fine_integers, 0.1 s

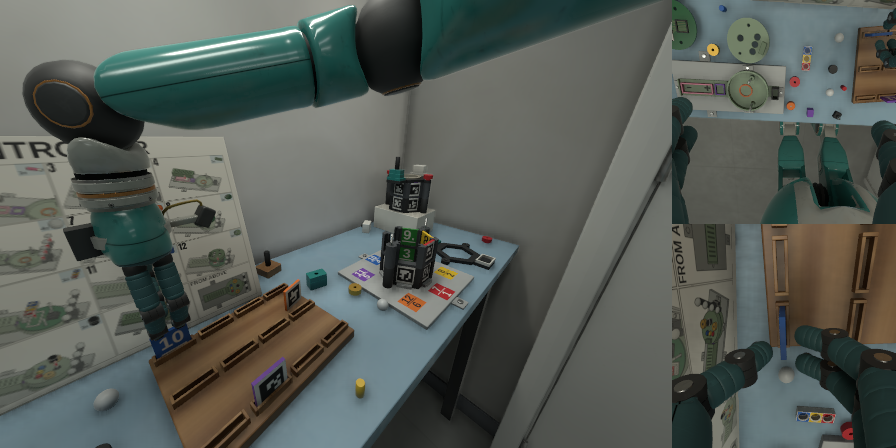R 490 -49 79, 0 1 -100, -99 -15 0, 16, tips 0 -17 145, 12 16 147, -12 16 147. L 415 143 322, 0 0 -100, 0 -100 0, 126, tips 0 75 145, 12 -74 147, -12 -74 147. Base. Head -42 21. Camera 177 -62 290, 69 -63 -36, -67 -74 0
48988,-4853,7929,-23759,20521,83,1591,0,-1709,14531,1151,1593,14669,-1152,1590,14651,41528,14270,32196,-31414,0,-7,12610,0,7514,14545,1152,-7402,14656,-1151,-7403,14656,0,0,0,-7336,3665

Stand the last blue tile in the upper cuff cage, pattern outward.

49033,-4904,6644,-23602,20711,86,1579,0,-1713,14526,1152,1605,14664,-1151,1602,14646,41530,14264,32183,-31410,1,-3,12610,0,7514,14544,1151,-7402,14656,-1152,-7403,14656,-23,-23,0,-7332,3663
